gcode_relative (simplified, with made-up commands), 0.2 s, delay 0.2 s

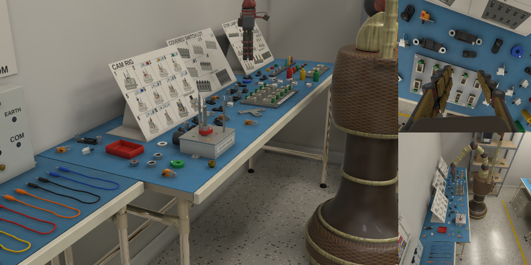R 570 98 182, -1 1 -100, 30 -96 -1, 52. Base. Camera -170 2114 615, 42 -84 -35, -90 -44 -2

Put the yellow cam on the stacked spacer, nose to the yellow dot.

G91 G1 X23.8 Y-47.3 Z-16.2 A0.1 B0.0 C-4.2 S52.2
